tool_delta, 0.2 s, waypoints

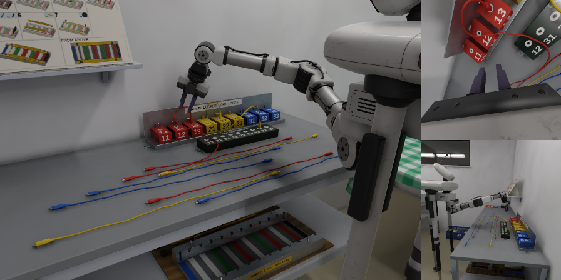R -93 340 1221, -34 92 19, 91 37 -18, 24. Base. Camera 511, 0 36 93, 100 0 0

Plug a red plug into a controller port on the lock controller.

R468495500499488517500
